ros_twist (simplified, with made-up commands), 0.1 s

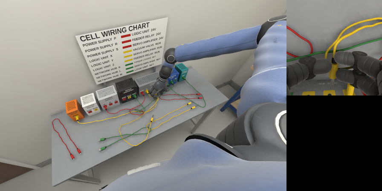R 622 -398 62, 6 16 -99, -2 99 15, 4, tips 0 -15 159, 15 9 161, -15 13 161. Base. Head -26 52. Camera 123 -43 828, 56 -27 -79, -44 -90 0

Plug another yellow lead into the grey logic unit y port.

twist: {linear: {x: 0.039, y: 0.003, z: -0.041}, angular: {x: 0.01, y: -0.01, z: -0.03}}
gripper: {position: 0.000}
thumb: {thumb_x: 0.000, thumb_y: 0.000, thumb_z: 0.000}
index: {index_x: 0.000, index_y: 0.000, index_z: 0.000}
middle: {middle_x: 0.000, middle_y: 0.000, middle_z: 0.000}
cmd_vel: {linear: {x: 0.000, y: 0.000}, angular: {z: 0.00}}
head: {pan: 0.00, tilt: 0.00}
